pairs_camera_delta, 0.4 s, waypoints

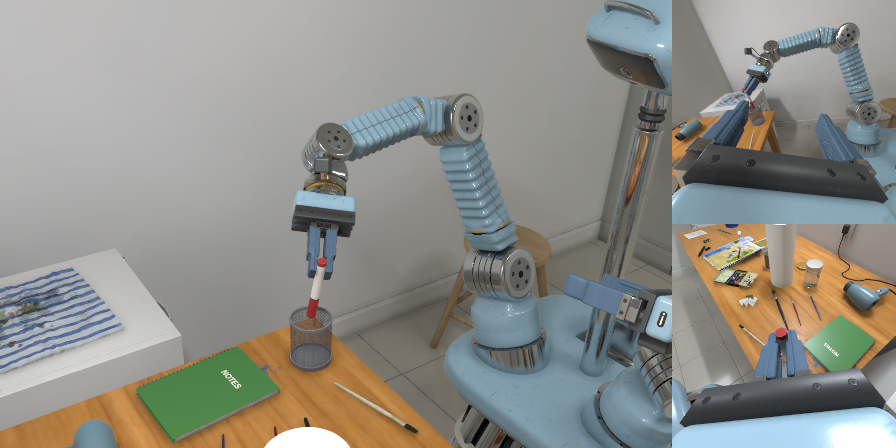R -24 67 1061, -4 86 -51, -98 -12 -13, 13. L 337 81 912, -68 -29 68, 69 6 72, 94. Camera 1372, 2 -88 -47

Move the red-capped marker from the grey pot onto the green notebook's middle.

R: position x=+8 y=-4 z=-25 rotation rx=+9.0 ry=-12.3 rz=+11.1 grip=-5 | L: position x=+0 y=+0 z=+0
